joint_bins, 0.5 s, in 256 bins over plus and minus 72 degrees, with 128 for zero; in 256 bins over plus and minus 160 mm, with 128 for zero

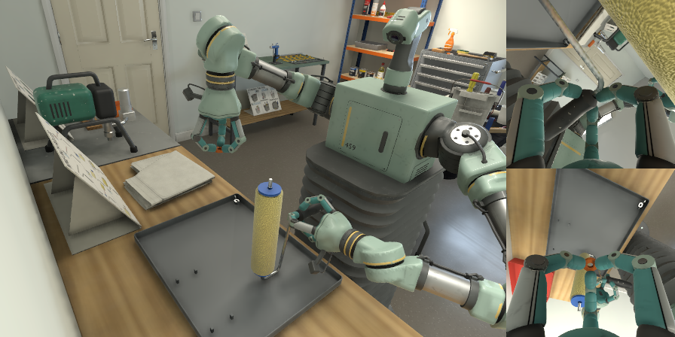R joints 114 27 -89 86 -115 129 25, 508 -134 320, 0 0 -100, -98 18 0, 16, tips 0 -17 132, 14 8 132, -13 8 132. L joints 55 54 -75 124 -49 27 -5, 374 13 170, 0 -99 -12, 97 -3 25, 23, tips 0 17 129, 21 -10 131, -16 -6 131. Torso joints 323. Base. Camera 874 413 654, -57 -65 -50, -78 63 6

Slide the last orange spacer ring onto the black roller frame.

128 102 134 114 129 129 129 2 128 128 128 128 128 128 128 128 128 128 128 128 128 128 128 128 14 128 128 128 128 128 128 128 128 128 128 128 128 128
